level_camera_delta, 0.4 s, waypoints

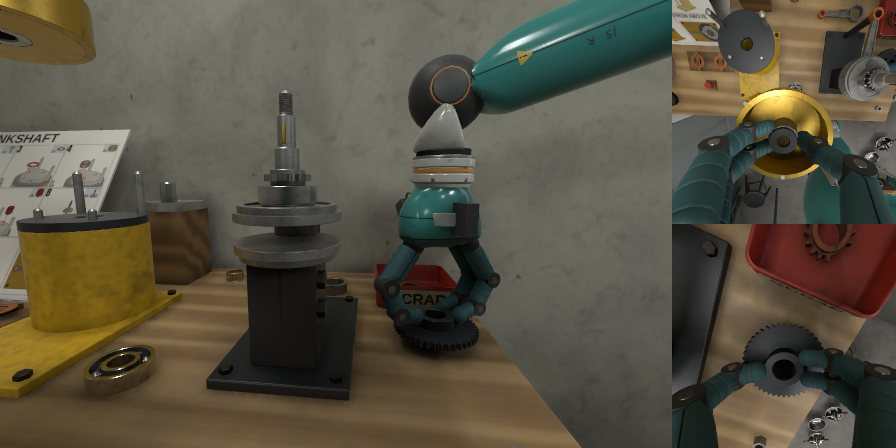R 108 150 304, 0 100 0, 95 0 32, 31, tips 0 -25 129, 12 22 130, -12 23 130. L -233 -132 219, 0 100 1, 99 0 -13, 22, tips 0 21 144, 12 -18 146, -12 -18 146. Base. Head -5 8. Camera 171, 0 14 99, 100 0 0

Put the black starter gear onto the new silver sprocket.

R488391497500500500485t500512494i500489496m500489496 L500498499500500500486t500465481i500530486m500530486 B500500500
